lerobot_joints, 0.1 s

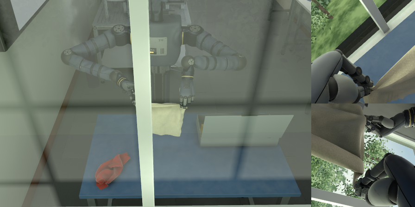R joints 74 59 -95 129 -26 -31 28, 544 -93 309, 97 8 -24, -3 98 19, 0, tips 16 42 125, 21 52 126, 5 40 122, -10 43 56, -22 42 51. L joints 78 46 -71 117 54 -86 63, 537 153 291, 0 0 -100, -100 5 0, 0, tips 12 -40 125, 24 -46 124, 6 -51 126, -10 -43 56, -22 -41 51. Torso joints 762. Base. Camera 1820 89 1272, -80 -5 -60, -5 100 -2
{"right_j1.pos": 73.8, "right_j2.pos": 58.9, "right_j3.pos": -95.3, "right_j4.pos": 128.8, "right_j5.pos": -26.0, "right_j6.pos": -31.2, "right_j7.pos": 28.3, "right_grip.pos": 0, "right_thumb_x.pos": 15.8, "right_thumb_y.pos": 42.4, "right_thumb_z.pos": 124.7, "right_index_x.pos": 21.4, "right_index_y.pos": 51.7, "right_index_z.pos": 126.0, "right_middle_x.pos": 5.4, "right_middle_y.pos": 40.0, "right_middle_z.pos": 121.8, "right_ring_x.pos": -10.3, "right_ring_y.pos": 43.3, "right_ring_z.pos": 56.0, "right_little_x.pos": -22.0, "right_little_y.pos": 41.7, "right_little_z.pos": 50.6, "left_j1.pos": 78.4, "left_j2.pos": 46.2, "left_j3.pos": -71.5, "left_j4.pos": 117.0, "left_j5.pos": 54.1, "left_j6.pos": -86.5, "left_j7.pos": 63.4, "left_grip.pos": 0, "left_thumb_x.pos": 12.4, "left_thumb_y.pos": -39.9, "left_thumb_z.pos": 124.8, "left_index_x.pos": 24.3, "left_index_y.pos": -46.0, "left_index_z.pos": 124.3, "left_middle_x.pos": 6.2, "left_middle_y.pos": -51.2, "left_middle_z.pos": 125.6, "left_ring_x.pos": -10.0, "left_ring_y.pos": -42.7, "left_ring_z.pos": 55.7, "left_little_x.pos": -21.6, "left_little_y.pos": -41.4, "left_little_z.pos": 50.7, "t1.pos": 761.5, "forward.pos": 0.0, "left.pos": 0.0, "turn_left.pos": 0.0}

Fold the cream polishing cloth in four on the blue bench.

{"right_j1.pos": 74.3, "right_j2.pos": 60.4, "right_j3.pos": -96.5, "right_j4.pos": 126.6, "right_j5.pos": -33.7, "right_j6.pos": -23.8, "right_j7.pos": 23.6, "right_grip.pos": 0, "right_thumb_x.pos": 18.8, "right_thumb_y.pos": 71.2, "right_thumb_z.pos": 110.6, "right_index_x.pos": 19.3, "right_index_y.pos": 34.0, "right_index_z.pos": 118.7, "right_middle_x.pos": 4.2, "right_middle_y.pos": 34.0, "right_middle_z.pos": 117.3, "right_ring_x.pos": -10.4, "right_ring_y.pos": 43.5, "right_ring_z.pos": 56.0, "right_little_x.pos": -21.4, "right_little_y.pos": 41.3, "right_little_z.pos": 51.2, "left_j1.pos": 78.4, "left_j2.pos": 46.3, "left_j3.pos": -71.5, "left_j4.pos": 117.1, "left_j5.pos": 54.1, "left_j6.pos": -86.4, "left_j7.pos": 63.3, "left_grip.pos": 0, "left_thumb_x.pos": 18.8, "left_thumb_y.pos": -70.8, "left_thumb_z.pos": 110.3, "left_index_x.pos": 18.7, "left_index_y.pos": -34.3, "left_index_z.pos": 118.4, "left_middle_x.pos": 4.8, "left_middle_y.pos": -36.8, "left_middle_z.pos": 117.0, "left_ring_x.pos": -10.0, "left_ring_y.pos": -42.6, "left_ring_z.pos": 55.8, "left_little_x.pos": -20.9, "left_little_y.pos": -40.6, "left_little_z.pos": 51.5, "t1.pos": 761.6, "forward.pos": -0.1, "left.pos": 0.0, "turn_left.pos": 0.0}
